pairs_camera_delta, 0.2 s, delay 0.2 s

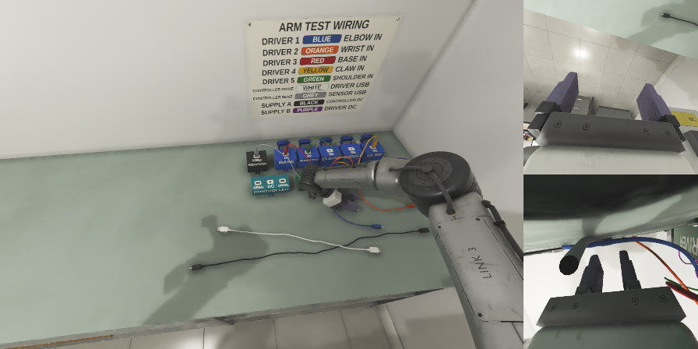R 309 96 699, 85 48 22, 27 -76 59, 29. L -386 148 205, 0 62 79, 98 -14 11, 94. Base. Head -10 52. Camera 1471, 0 -62 -79

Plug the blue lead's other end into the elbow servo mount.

R: position x=+1 y=-7 z=-68 rotation rx=-0.3 ry=-4.3 rz=-5.3 grip=-6 | L: position x=+0 y=+0 z=+0 | base forward=+0 left=+0 turn_left=+0.0 | head pan=+0.1 tilt=+0.0
